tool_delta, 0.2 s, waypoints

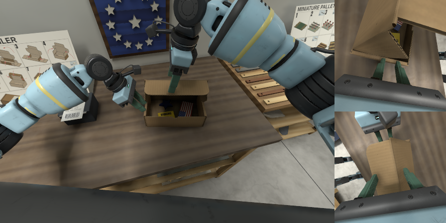R 14 298 356, -20 98 -1, -1 0 100, 70. L -99 426 358, 52 86 0, 1 -1 -100, 28. Base. Head 4 53. Camera 511, 0 79 61, 100 0 0

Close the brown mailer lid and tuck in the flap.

R502515509497500500499 L494500509500498499501 B500500500 E501500
